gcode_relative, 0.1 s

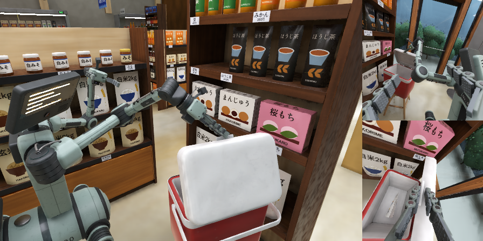R 605 -495 1000, 61 -45 -65, -28 -89 35, 13. L 402 82 1109, 2 -100 -7, -91 -5 42, 116. Camera 98 -938 1332, 55 74 -40, 80 -60 -1

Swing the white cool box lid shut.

T1 G91 G1 X4.9 Y16.1 Z-9.8 A-3.4 B1.1 C0.3 S12.7
